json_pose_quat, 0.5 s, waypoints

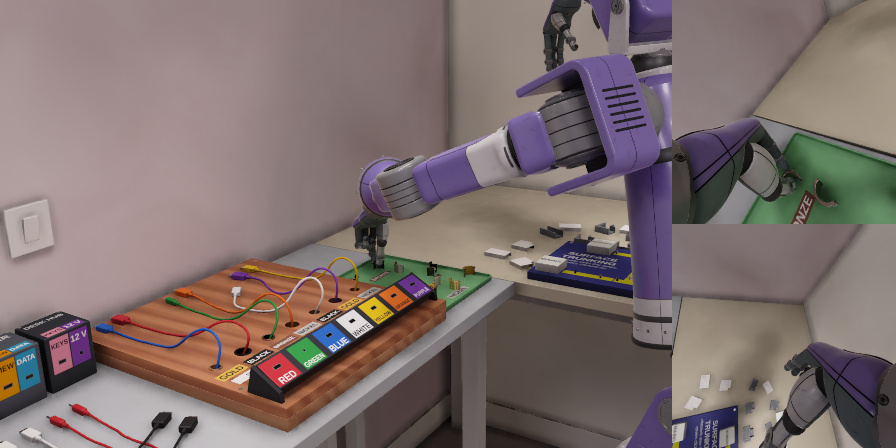R 562 -368 437, -44 18 -88, 83 -29 -47, 96, tips 15 -12 123, 21 106 124, 4 106 125, -13 107 122. L 652 122 26, -5 1 -100, -98 21 5, 4, tips 15 -33 124, 15 -61 126, 6 -44 74, -10 -41 66. Base. Camera -763 1141 645, 80 -52 -29, -55 -83 -5
{"right": {"position": [0.562, -0.368, 0.437], "rotation": [0.206, -0.793, -0.557, 0.132], "gripper": 0.096, "thumb": [0.015, -0.012, 0.123], "index": [0.021, 0.106, 0.124], "middle": [0.004, 0.106, 0.125], "ring": [-0.013, 0.107, 0.122]}, "left": {"position": [0.652, 0.122, 0.026], "rotation": [0.016, 0.626, -0.779, -0.020], "gripper": 0.004, "thumb": [0.015, -0.033, 0.124], "index": [0.015, -0.061, 0.126], "middle": [0.006, -0.044, 0.074], "ring": [-0.010, -0.041, 0.066]}, "base": [0.000, 0.000, 0.000]}

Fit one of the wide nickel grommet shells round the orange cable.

{"right": {"rotation": [0.208, -0.793, -0.557, 0.135]}, "left": {"rotation": [0.019, 0.624, -0.781, -0.026], "gripper": 0.000, "thumb": [0.015, -0.038, 0.124], "index": [0.017, -0.051, 0.125], "middle": [0.006, -0.044, 0.075], "ring": [-0.010, -0.041, 0.065]}}
